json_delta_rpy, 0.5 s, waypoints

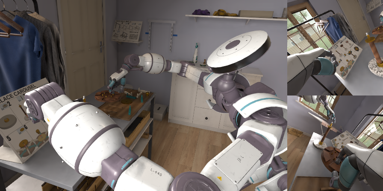R 714 -374 975, 15 16 -98, 67 71 22, 15, tips 24 32 135, 26 80 135, 9 56 78. L 912 201 1064, 24 -23 -94, -66 67 -33, 0, tips 45 -96 117, 40 -136 150, 7 -49 81. Base. Camera 539 864 1469, 0 -93 -37, -100 -1 4

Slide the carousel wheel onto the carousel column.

{"right": {"position": {"x": 28.4, "y": 161.9, "z": 116.4}, "rotation": {"roll": -0.1, "pitch": 0.1, "yaw": -4.8}, "grip": 0.00, "thumb": {"thumb_x": 2.4, "thumb_y": 19.6, "thumb_z": -9.2}, "index": {"index_x": 3.2, "index_y": -17.6, "index_z": -8.5}, "middle": {"middle_x": 0.0, "middle_y": 0.0, "middle_z": -0.1}}, "left": {"position": {"x": -0.2, "y": -0.1, "z": 0.1}, "thumb": {"thumb_x": 0.0, "thumb_y": 0.3, "thumb_z": -0.2}, "index": {"index_x": 0.0, "index_y": -0.2, "index_z": -0.1}, "middle": {"middle_x": 0.0, "middle_y": 0.0, "middle_z": -0.1}}, "base": {"forward": 0.0, "left": -0.1, "turn_left": 0.0}}
